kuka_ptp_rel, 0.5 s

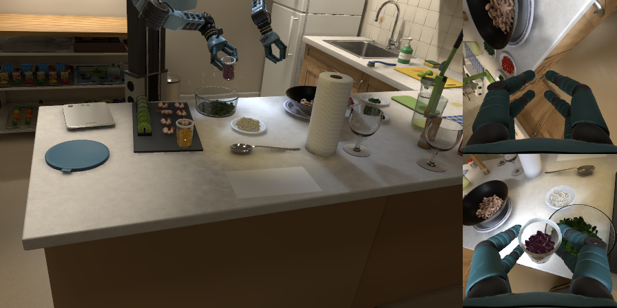R joints 66 22 -102 116 11 -96 -148, 468 -33 1093, 78 -9 -62, -28 -94 -21, 50, tips 19 -32 130, 19 33 131, -19 33 131, -19 -32 131. L joints 70 70 -96 118 34 -59 77, 511 309 1072, 57 12 -81, -80 -13 -58, 15, tips 19 16 131, 19 -15 131, -19 -16 131, -19 15 131. Torso joints 913. Base. Camera 1525 -1374 1570, -52 71 -47, 77 63 9

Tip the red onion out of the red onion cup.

R: PTP_REL {A1 -5.55, A2 19.57, A3 8.50, A4 3.71, A5 7.20, A6 34.31, A7 8.97}
R: GRIP(34.5)
L: PTP_REL {A1 -0.02, A2 0.11, A3 -0.01, A4 -0.08, A5 0.05, A6 0.21, A7 -0.09}
